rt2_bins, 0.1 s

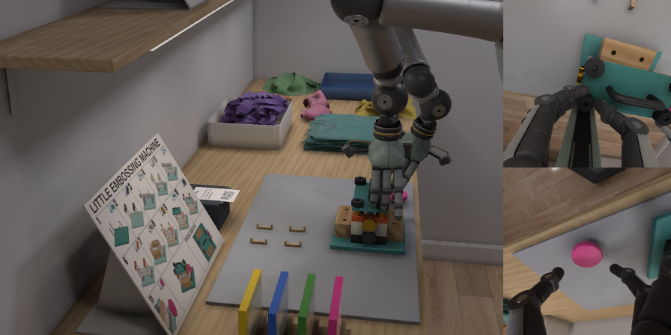R 323 -209 68, 33 -10 -94, 28 96 -1, 70, tips 0 -45 145, 23 103 129, 0 43 147, -23 101 131. L 356 68 132, 0 0 -100, 15 -99 0, 23, tips 0 19 144, 23 -7 144, 0 -22 147, -23 -82 143. Base. Camera 337 1568 765, 19 -92 -35, -98 -21 -1

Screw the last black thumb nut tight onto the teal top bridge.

0 128 128 128 128 128 128 112 128 128 128 128 128 128 128 128 128 128 128 128 127 128 128 128 128 90 236 128 129 128 128 128 128 128 125 129 128 126 128 128 128 128
